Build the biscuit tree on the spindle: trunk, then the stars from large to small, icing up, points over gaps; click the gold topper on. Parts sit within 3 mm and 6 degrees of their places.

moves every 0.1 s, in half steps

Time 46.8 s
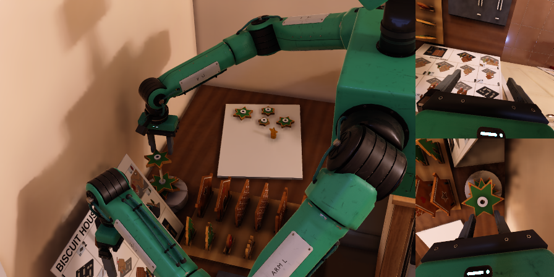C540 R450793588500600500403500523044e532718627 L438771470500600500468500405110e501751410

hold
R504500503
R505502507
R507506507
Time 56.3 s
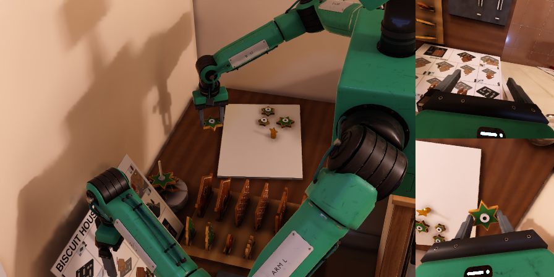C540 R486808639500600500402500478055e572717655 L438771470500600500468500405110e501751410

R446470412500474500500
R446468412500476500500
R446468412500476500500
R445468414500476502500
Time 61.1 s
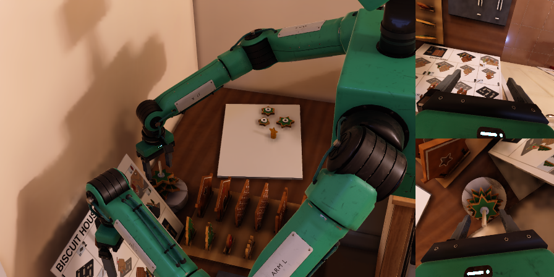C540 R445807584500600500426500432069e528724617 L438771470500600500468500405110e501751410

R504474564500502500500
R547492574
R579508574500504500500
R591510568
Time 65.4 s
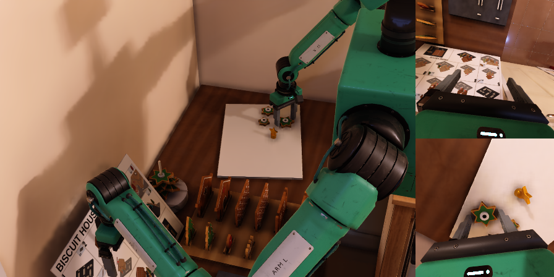C540 R553831668500600500416500446057e614705663 L438771470500600500468500405110e501751410

R500508498
R502502498
hold
hold
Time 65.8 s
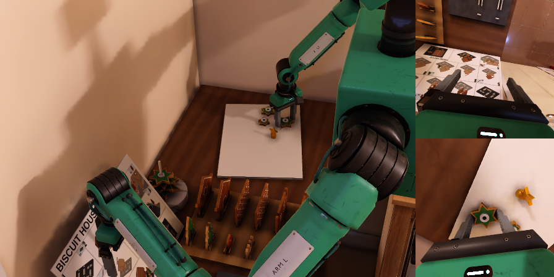C540 R553832668500600500416500446057e613706663 L438770470500600500468500405110e501751410

R500498498500500500494
hold
R500498498502500500494
hold
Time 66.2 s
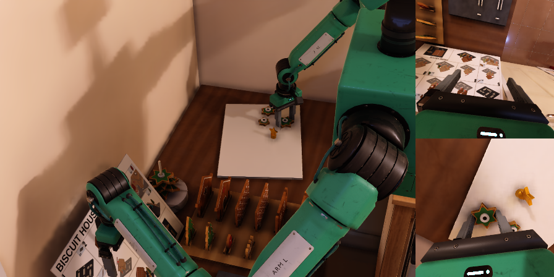C540 R553832668500600500416500446050e613706663 L438771470500600500468500405110e501751410

R502498498500500500494
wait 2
R500498498
hold
R500496498
R500486498
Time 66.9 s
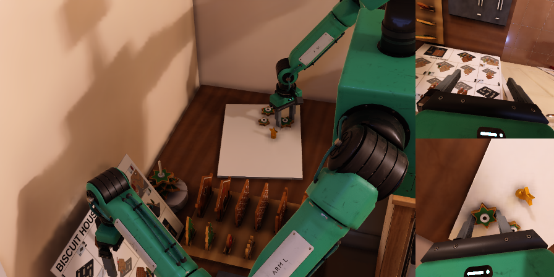C540 R553832668500600500416500446050e613706663 L438770470500600500468500405110e501751410

R500470498
R495444493
R485424483500502500500
R462426466500504500500
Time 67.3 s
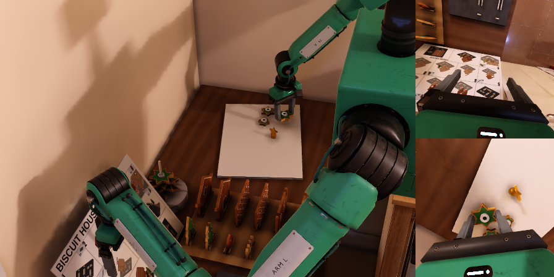C540 R551822666500600500416500446050e617701664 L438770470500600500468500405110e501751410

R439442446500506500500
R423460434500508500500
R419470432500508500500e445518502
R418474429500508500500
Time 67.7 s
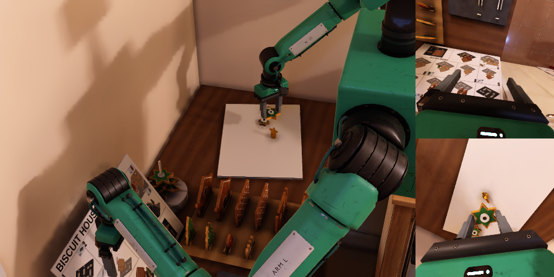C540 R537812654500600500413500451050e611703664 L438771470500600500468500405110e501751410

R418474427500508500500
R420476428500508500500
R418476429500508500500
R418476429500508500500
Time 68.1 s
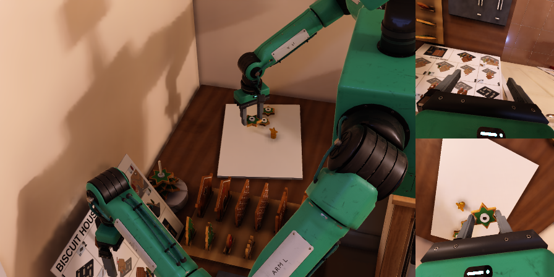C540 R522808642500600500411500455050e597708663 L438770470500600500468500405110e501751410

R418476429500508500500
R418476429500508502500
R418474429500508502500
R420474430500508500500
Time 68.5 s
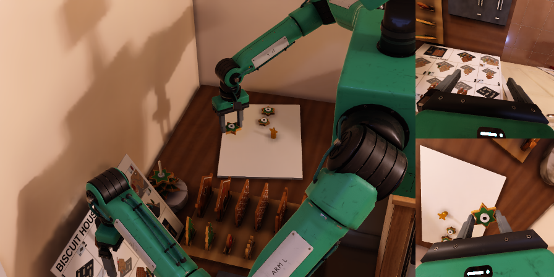C540 R502803625500600500408500461050e581713659 L438771470500600500468500405110e501751410

R420476430500508500500
R418476429502508500500
R420476430502508500500
R420476430500508500500e411506454
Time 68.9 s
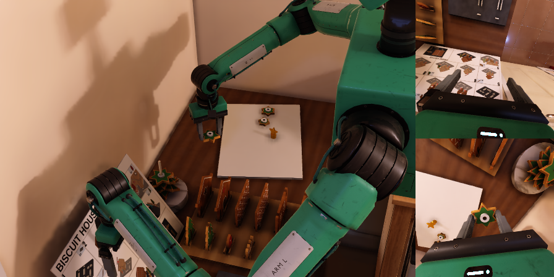C540 R484799611501600500406501467050e563717651 L438771470500600500468500405110e501751410

R419474432500510502500
R419474432500510502500
R420476430500508502500
R420476430500508500500
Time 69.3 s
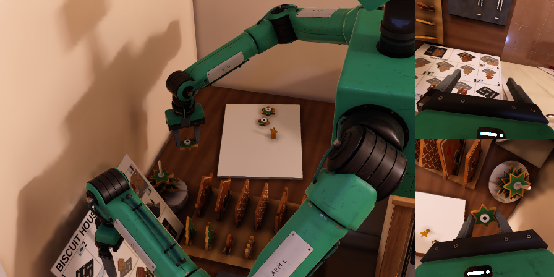C540 R467794596500600500404500473050e546718640 L438771470500600500468500405110e501751410

R419476432500508500500
R425482435502506502500
R434488442502504502500
R457502461
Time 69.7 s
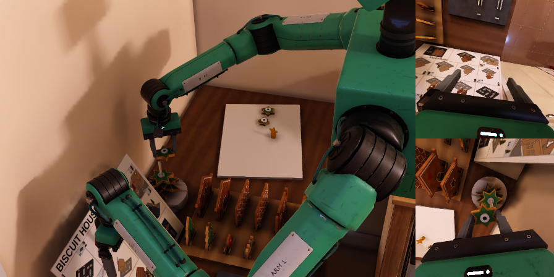C540 R451791583500600500402500478049e531718625 L438771470500600500468500405110e501751410

R479510480
R495510495
hold
hold
